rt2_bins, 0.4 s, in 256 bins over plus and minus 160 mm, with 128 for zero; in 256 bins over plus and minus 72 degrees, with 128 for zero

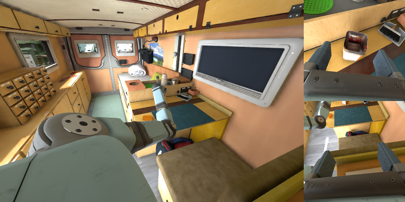R 553 -47 406, 26 87 -42, 97 -23 12, 94. L 657 891 166, 62 64 -45, 72 -69 0, 94. Camera 112 80 566, 43 77 -47, 87 -49 0

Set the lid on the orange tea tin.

0 128 128 128 128 128 128 0 70 86 123 129 127 135 1
